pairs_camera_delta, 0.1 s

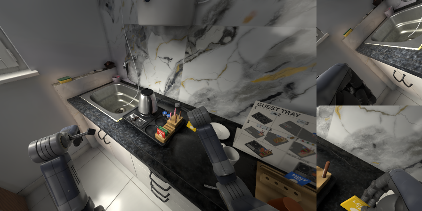R 205 100 638, -3 64 77, 63 -59 51, 0, tips 15 39 124, 24 55 125, 6 55 126, -10 42 56, -22 42 51. L -382 169 549, -12 64 76, 48 71 -52, 0, tips 21 -44 80, 17 -48 125, 6 -44 74, -10 -40 66, -22 -39 60. Base. Camera 1473, 0 -80 -61

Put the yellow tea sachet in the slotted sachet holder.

R: position x=-54 y=-9 z=+9 rotation rx=-6.6 ry=-0.6 rz=+0.8 thumb thumb_x=+1 thumb_y=+12 thumb_z=-4 index index_x=-1 index_y=-6 index_z=-2 middle middle_x=+0 middle_y=-6 middle_z=-3 ring ring_x=+0 ring_y=+0 ring_z=+0 little little_x=+0 little_y=+0 little_z=+0 | L: position x=+0 y=+0 z=+0 rotation rx=+0.0 ry=+0.1 rz=-0.1 thumb thumb_x=+1 thumb_y=+0 thumb_z=+0 index index_x=+0 index_y=+0 index_z=+0 middle middle_x=+0 middle_y=+0 middle_z=+0 ring ring_x=+0 ring_y=+0 ring_z=+0 little little_x=+0 little_y=+0 little_z=+0 | base forward=+0 left=+0 turn_left=+0.0
